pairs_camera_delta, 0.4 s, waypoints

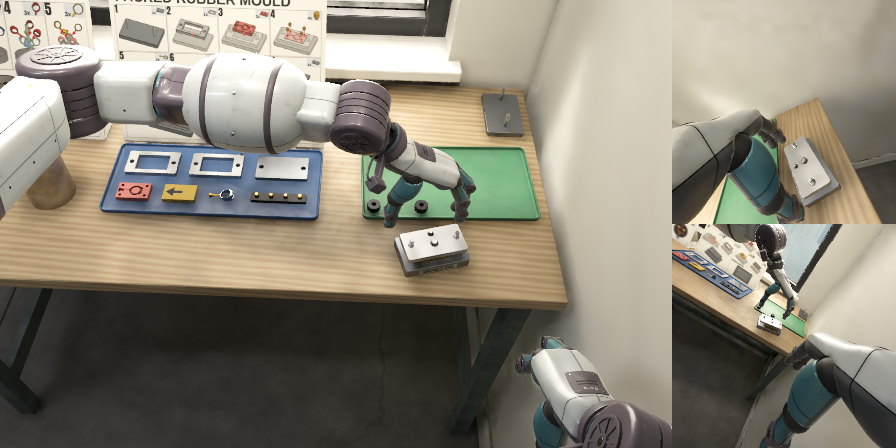R 247 241 750, -1 61 80, 10 -79 60, 119, tips 21 -14 152, 30 130 154, 6 130 155. L 152 -17 1050, 0 62 79, -98 15 -12, 102, tips 21 1 153, 33 -121 155, 9 -122 155. Base. Camera 916, 1 -61 -79

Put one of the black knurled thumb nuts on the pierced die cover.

R: position x=+0 y=+0 z=+0 thumb thumb_x=+0 thumb_y=+0 thumb_z=+0 index index_x=+0 index_y=+0 index_z=+0 middle middle_x=+0 middle_y=+0 middle_z=+0 | L: position x=-38 y=-26 z=+30 rotation rx=+0.2 ry=+2.5 rz=+3.9 grip=-32 thumb thumb_x=+0 thumb_y=-18 thumb_z=+0 index index_x=+0 index_y=+17 index_z=+0 middle middle_x=+0 middle_y=+18 middle_z=+0 | base forward=+0 left=+0 turn_left=+0.0
